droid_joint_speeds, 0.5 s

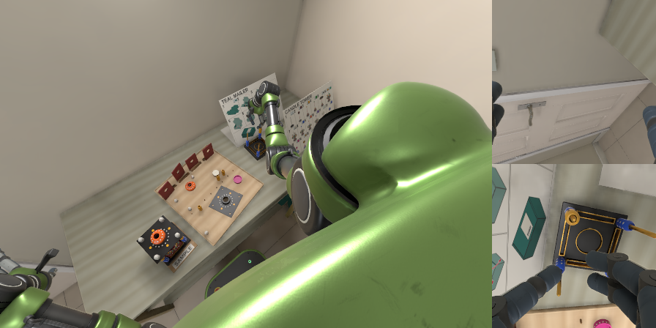R joints 36 36 66 28 -80 129, 613 -554 174, -7 -1 -100, -96 -27 7, 22, tips 0 -20 145, 12 19 147, -12 19 146. L joints 25 0 130 0 -109 0, 524 426 301, 80 37 -47, -43 -20 -88, 126, tips 0 75 145, 12 -74 147, -12 -74 147. Torso joints 689. Base. Head -40 57. Camera 88 -46 901, 42 -34 -84, -64 -77 0

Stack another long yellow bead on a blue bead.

[-0.32, -0.47, 0.62, -0.12, -0.01, 0.28, 0.82, 0.000, 0.000, 0.000, 0.000, 0.000, 0.000, 0.000, 0.000, 0.000, 0.00, 0.00, 0.00, 0.00, 0.00, 0.00, 0.00, 0.000, 0.000, 0.000, 0.000, 0.000, 0.000, 0.000, 0.000, 0.000, 0.000, 0.000, 0.000, 0.000, 0.00, 0.00]
